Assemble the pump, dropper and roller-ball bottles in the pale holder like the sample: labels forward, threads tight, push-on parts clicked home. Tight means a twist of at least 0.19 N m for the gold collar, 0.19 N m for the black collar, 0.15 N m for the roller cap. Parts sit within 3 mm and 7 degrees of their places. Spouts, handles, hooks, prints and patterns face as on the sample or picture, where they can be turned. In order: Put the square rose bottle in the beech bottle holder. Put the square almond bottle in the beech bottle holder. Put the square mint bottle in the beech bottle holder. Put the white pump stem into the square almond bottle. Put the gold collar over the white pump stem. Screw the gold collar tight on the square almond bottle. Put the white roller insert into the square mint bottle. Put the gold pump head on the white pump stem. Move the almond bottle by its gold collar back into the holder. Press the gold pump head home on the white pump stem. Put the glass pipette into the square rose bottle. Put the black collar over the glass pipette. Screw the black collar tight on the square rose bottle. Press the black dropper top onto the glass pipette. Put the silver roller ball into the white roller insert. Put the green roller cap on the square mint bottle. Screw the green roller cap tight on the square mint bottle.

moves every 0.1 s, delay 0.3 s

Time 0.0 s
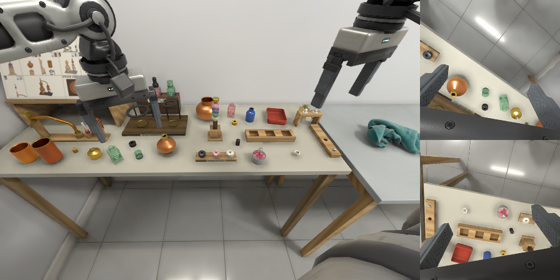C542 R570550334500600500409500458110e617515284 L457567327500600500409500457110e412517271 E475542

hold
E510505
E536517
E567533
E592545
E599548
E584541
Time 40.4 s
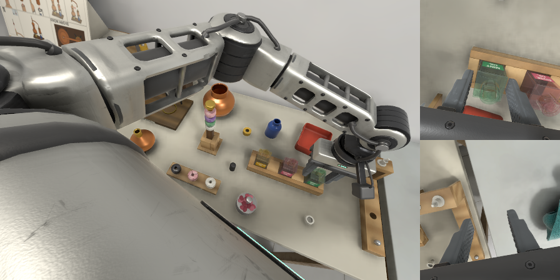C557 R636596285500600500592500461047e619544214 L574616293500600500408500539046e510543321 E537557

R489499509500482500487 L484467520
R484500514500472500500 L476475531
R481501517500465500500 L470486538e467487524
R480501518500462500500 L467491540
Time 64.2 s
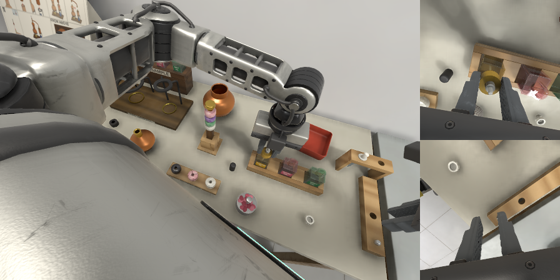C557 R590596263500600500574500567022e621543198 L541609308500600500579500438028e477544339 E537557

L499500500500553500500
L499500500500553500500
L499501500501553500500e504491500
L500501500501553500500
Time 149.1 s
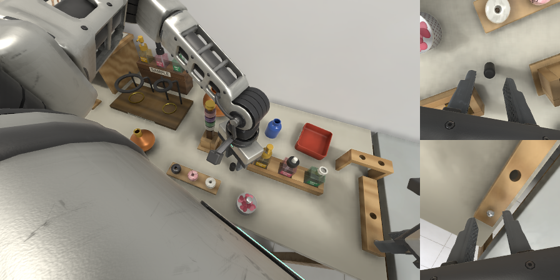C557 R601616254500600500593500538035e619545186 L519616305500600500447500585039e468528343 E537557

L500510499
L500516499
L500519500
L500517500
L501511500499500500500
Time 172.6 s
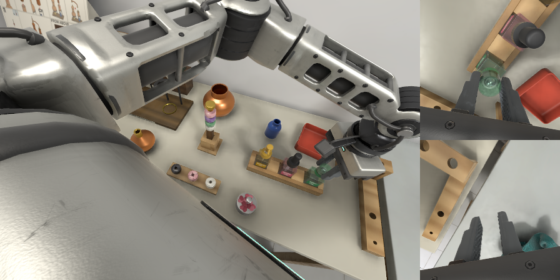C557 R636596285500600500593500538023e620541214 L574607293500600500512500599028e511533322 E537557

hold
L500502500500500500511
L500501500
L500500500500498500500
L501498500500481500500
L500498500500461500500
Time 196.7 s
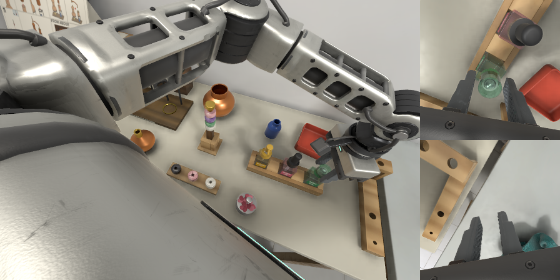C557 R636596285500600500593500538023e620541214 L574609293500600500497500600039e511535322 E537557

L500500500500453500500
L500500500500453500500
L500500500500454500500
L500500500500454500500
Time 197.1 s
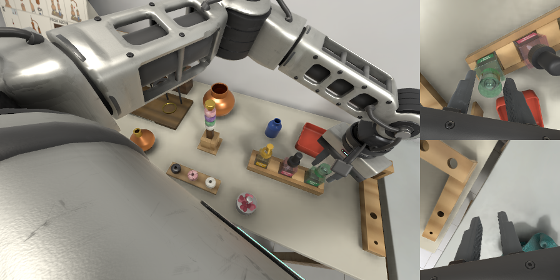C557 R635595285500600500593500538023e620540214 L574608293500600500441500580039e511533322 E537557

L500500500500454500500
L500500500500454500500
L500500500500453500500
L500500500500460500500
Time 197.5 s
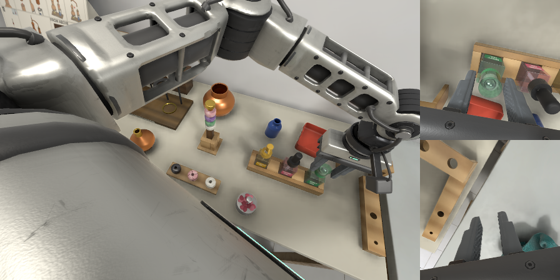C557 R636595285500600500593500538023e620540214 L574608293500600500403500524039e511533322 E537557

L500500500500479500500
hold
hold
L500500500500500500485
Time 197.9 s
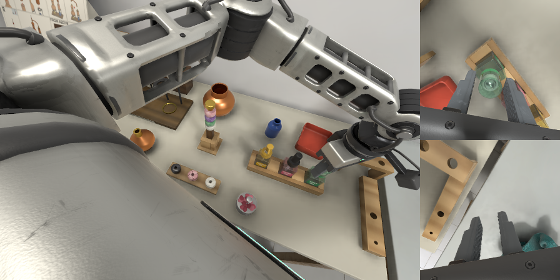C557 R636595285500600500593500538023e620540214 L574608293500600500407500464039e511533321 E537557

hold
hold
hold
L500500500500507500500
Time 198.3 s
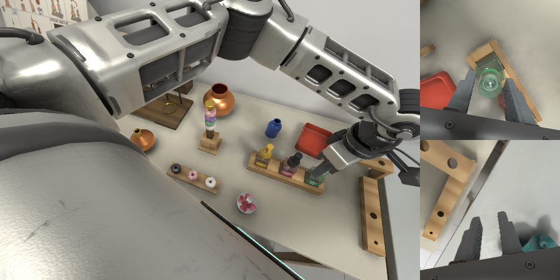C557 R636595285500600500593500538023e620540214 L574608293500600500408500462028e511533321 E537557

L500501500500525500496
L500501500500541500500
L500500500500547500505
L500500500500542500500
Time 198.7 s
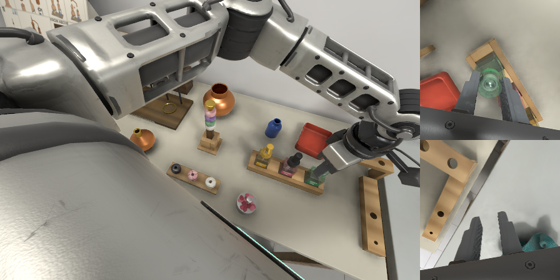C557 R636595285500600500593500538023e620540214 L574608293500600500405500470029e511533321 E537557

L500500500500531500500e500498500
L500501500500521500500
L500501500500517500500
L500501500499516500500
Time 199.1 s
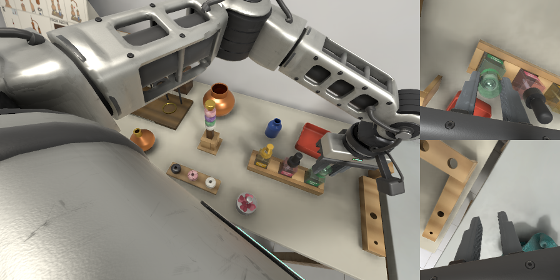C557 R636595285500600500593500538023e620540214 L574608293500600500405500530028e511533322 E537557

L500501499499516500500
L499501499500517500500
L499501499500517500500
L499501499500516500500
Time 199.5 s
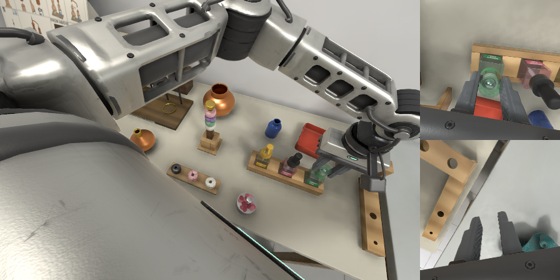C557 R636595285500600500593500538023e620541214 L575608294500600500415500553029e511533322 E537557

L500501500500516500500
L500501500500516500500
L501501501500516500500
L500501501500521500500
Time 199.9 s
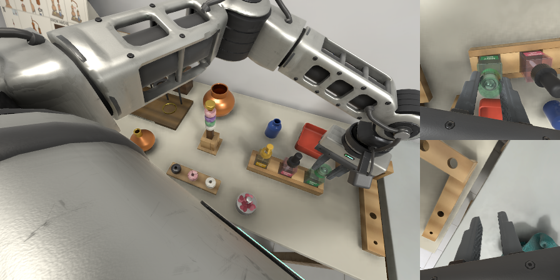C557 R636595285500600500593500538023e620541214 L574608293500600500432500573028e511534322 E537557

L500501500500533500500
L500501500500543500500
L500500500500547500500
L501500500500540500500
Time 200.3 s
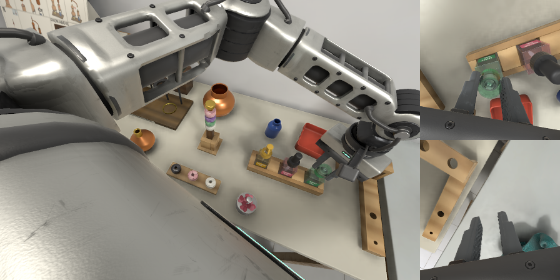C557 R635595285500600500593500538023e620541214 L574608293500600500460500592029e511534322 E537557

L501500500500523500500
hold
hold
L500499500500500500510
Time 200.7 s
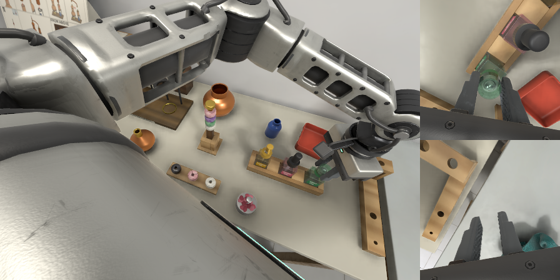C557 R636595285500600500593500538023e620541214 L574608293500600500510500599029e511534322 E537557

L500498500500497500500
L500498500500478500500
L500500500500457500500
L500500500500448499500
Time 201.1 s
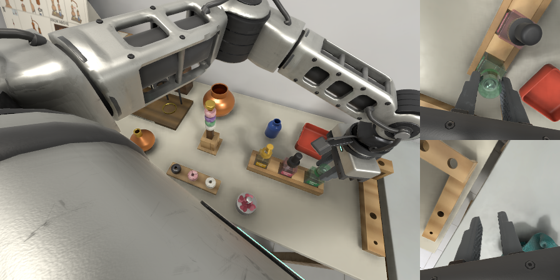C557 R636595285500600500593500538023e620541214 L574608293500600500511500599039e511534322 E537557

L500500500500446499500e502496499
L500500501500446500500
L500500500500449500500
L500501500500468500500
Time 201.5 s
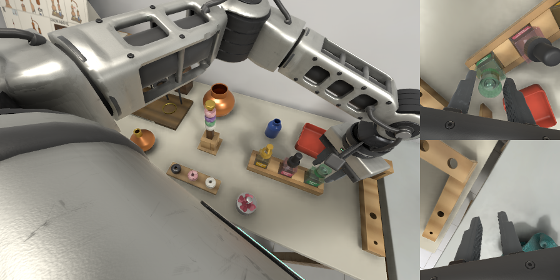C557 R635596285500600500593500538023e620540214 L574608293500600500452500588039e511533322 E537557

L500500500500489500500
hold
L500500500500500500483
hold
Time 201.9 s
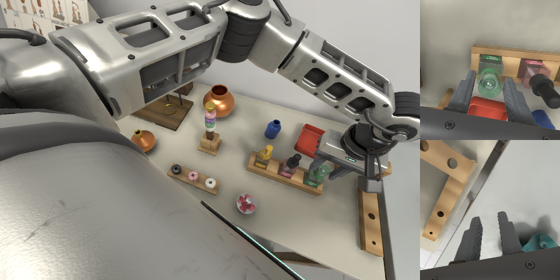C557 R636597285500600500593500538023e620541214 L574609293500600500411500546039e511534322 E537557

hold
hold
L500500500500504500493
L500500500500522500504
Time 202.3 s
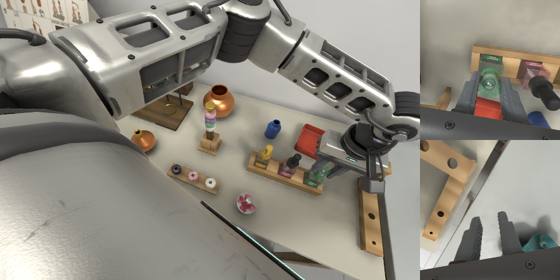C557 R636597285500600500593500538023e620541214 L574609293500600500411500546028e511534322 E537557

L500500500500541500500
L500500499500551500500
L499500500500549500500
L500500500500532500500
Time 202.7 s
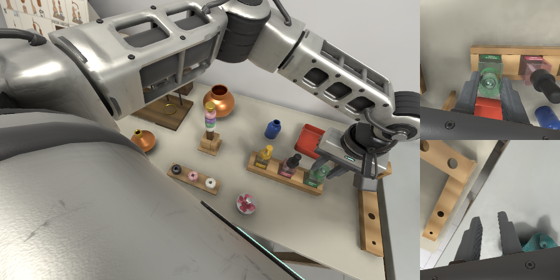C557 R635597285500600500593500538023e620541214 L574609293500600500429500570028e511534322 E537557

hold
hold
hold
L500500500500501500492
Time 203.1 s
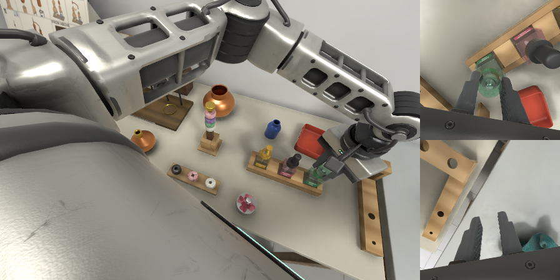C557 R636597285500600500593500538023e620541214 L574609293500600500468500595028e511535322 E537557

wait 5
L500500500500511500500
L500500500500530500500
L500500500500533500500
L500500500500518500500
hold
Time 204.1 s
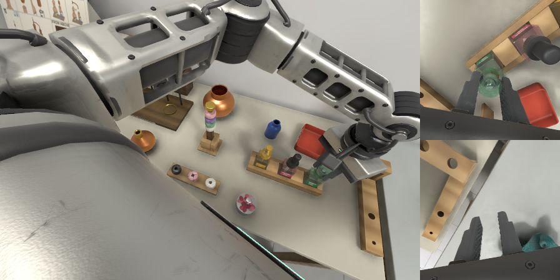C557 R636597285500600500593500538023e620541214 L574609293500600500487500599028e511535322 E537557

hold
L500500500500502500511
hold
hold
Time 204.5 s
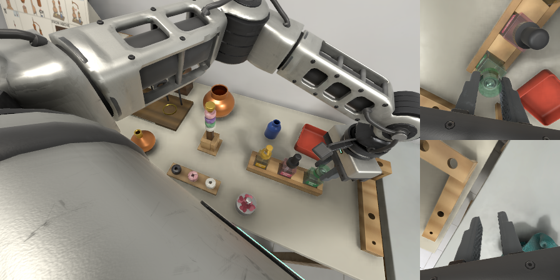C557 R636597285500600500593500538023e620541214 L574609293500600500501500600028e511535322 E537557

hold
L500499500
L500493500
L500484500
L500472500
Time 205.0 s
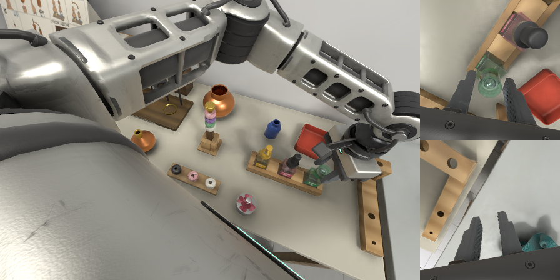C557 R636597285500600500593500538023e620541214 L574609293500600500503500600039e511535322 E537557

L499465500
L500462501
L500464500
L500472500
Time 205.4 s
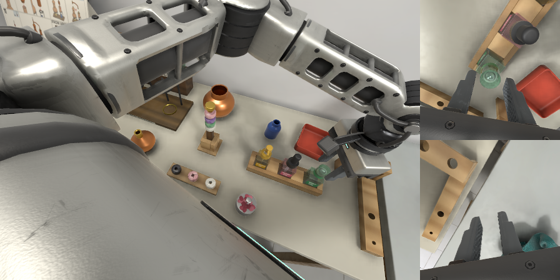C557 R636597285500600500593500538023e620541214 L574600293500600500503500600039e510529323 E537557

L500482500
L500492500
L500498500
hold
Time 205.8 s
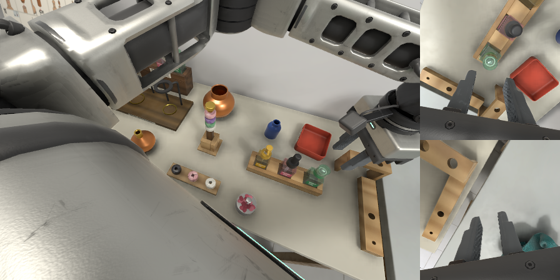C557 R636597285500600500593500538023e620541214 L574587294500600500503500600039e509523323 E537557

hold
L500500500
hold
hold
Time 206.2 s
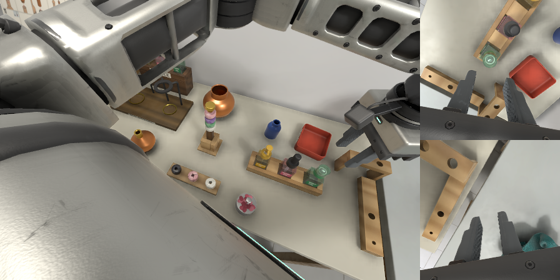C557 R636597285500600500593500538023e620541214 L574585293500600500503500600039e509522323 E537557

hold
hold
hold
hold
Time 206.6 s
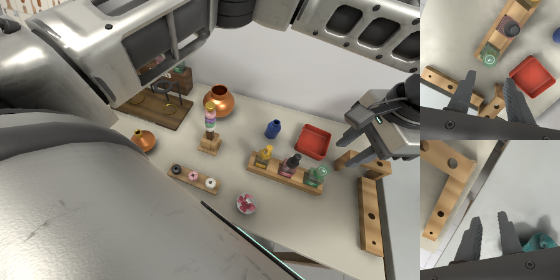C557 R636597285500600500593500538023e620541214 L574585293500600500503500600039e509522323 E537557

hold
hold
hold
hold
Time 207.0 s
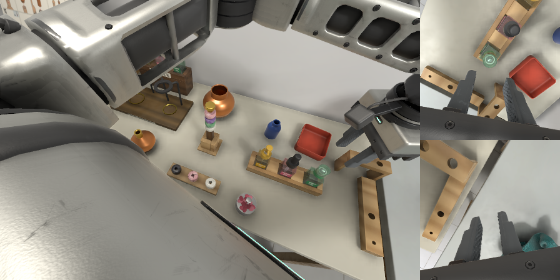C557 R636597285500600500593500538023e620541214 L574585293500600500503500600039e509522323 E537557

done
